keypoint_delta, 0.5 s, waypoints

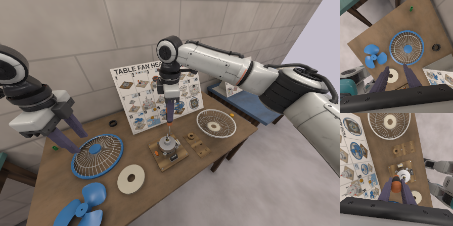R -1 345 355, -1 100 0, 13 0 -99, 29. L -311 336 216, 0 100 0, -12 0 99, 50. Base. Camera 565, 0 68 73, 100 0 0

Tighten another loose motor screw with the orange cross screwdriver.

R500501501514500470491500528 L500500500 B500500500
